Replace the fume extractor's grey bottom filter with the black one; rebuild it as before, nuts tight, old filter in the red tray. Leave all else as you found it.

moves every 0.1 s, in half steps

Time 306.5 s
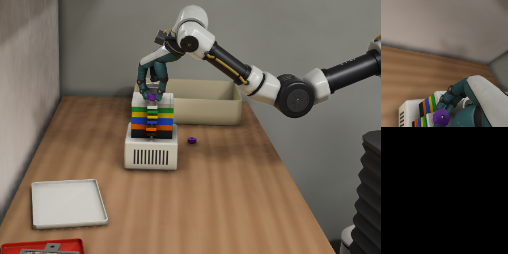C517 R482603649500600499424501565019t515529624i524562625m506564625r490540559l479539553e570596637

R502494499502602499500t501510497i499494498m500495498r500500499l501500500
R502494499503586501500t500501500i500501500m499500500r500500501l500500501
R504494499503560501500t500498500i500503500m500502500
R504494499500530500500t501497500i500505500m500505500
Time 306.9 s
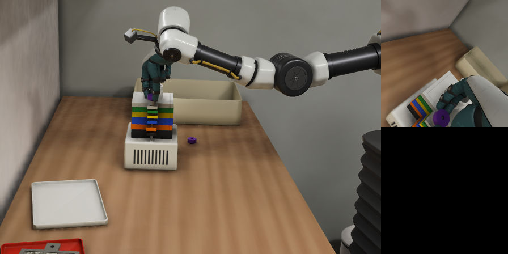C517 R481603649500600500467500594023t514526624i524564625m506566625r490540559l479539554e566581631

Rt501495500i500508500m500506500r500500502l500500502
Rt501496500i500507500m500506500r500500504
Rt500498500i500504500m500506501r500500504
Rt500498500i500503500m500509501r500500504l500500502
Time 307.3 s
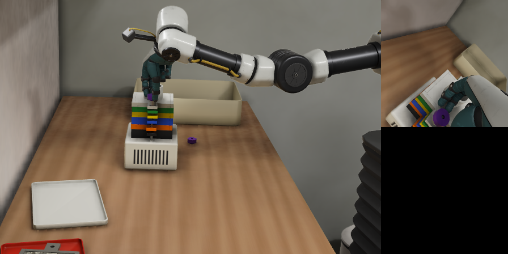C517 R481602649500600500469500595032t515523624i524571625m506569624r490540563l479539555e566579631

Rm500510501
R503496501m500510501r500500502
Rm500510501l500500502
R503492503
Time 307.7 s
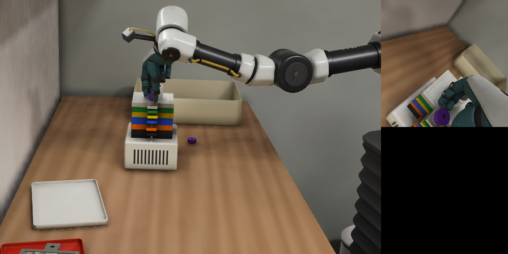C517 R481602648500600500469500595036t515521624i524573625m506572624r490540565l478539558e566578631

R504472505m500509501
R505450509500498500500r500500501l501500502
R513442523500490500500m500506501
R524450534500482500500m500495500
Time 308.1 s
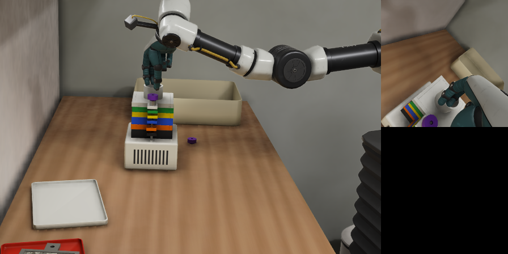C517 R483594652500600500465500594041t515521624i524573625m506581626r490540566l479539560e565576632

R533470554500472500500m500493500
R538486567500466500500m500493500
R540500577500462500500
R541502579500460500500
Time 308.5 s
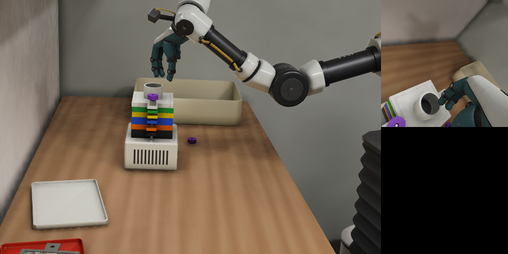C517 R489592665500600500444500583037t515521624i524573625m506573626r490540566l479539560e567589641

R543514580500460500500
R543530580500460500500
R543554578502462499500
R540572570500466500500
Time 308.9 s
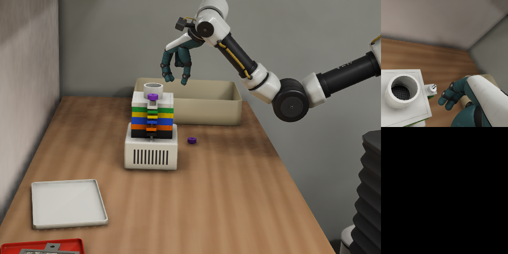C517 R497600681500600500424500565037t515521624i524573625m506573626r490540566l479539560e573604658

R535588564500470500500
R532592556500472500500
R532596554500472500500
R530596551500474500500
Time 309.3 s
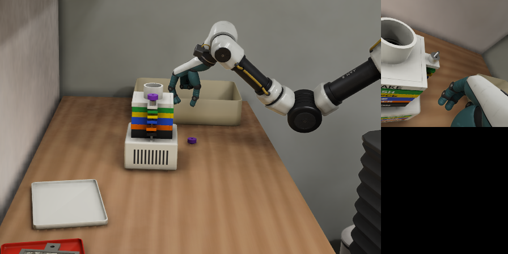C517 R503617691500600500414500551037t515521624i524573625m506573626r490540566l479539560e588617679

R529596553500474500500
R528596551498474501500
R526580546498478501500
R522564534500482500500
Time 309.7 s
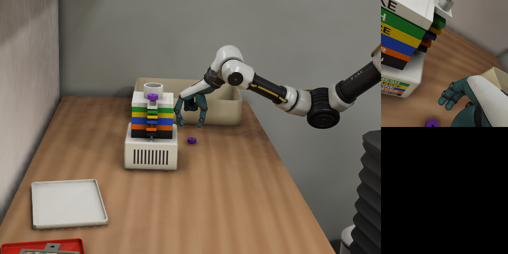C517 R509638703501600500406501534037t515521624i524573625m506573626r490540566l479539560e605620698

R512534519501490502500
R505514507
hold
R502496499500500500500
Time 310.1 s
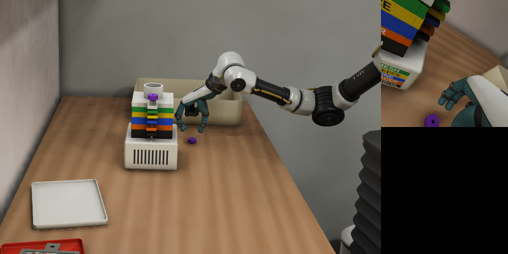C517 R509641704500600500405500531037t515521624i524573625m506573626r490540566l479539560e609619702

hold
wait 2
R503496497
R501498497
hold
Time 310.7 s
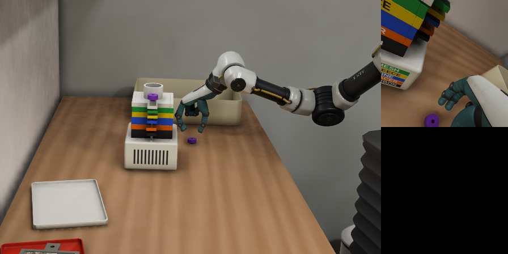C517 R509641704500600500405500531037t515521624i524573625m506573626r490540566l479539560e609619702

R499496498
hold
hold
hold
R504514500
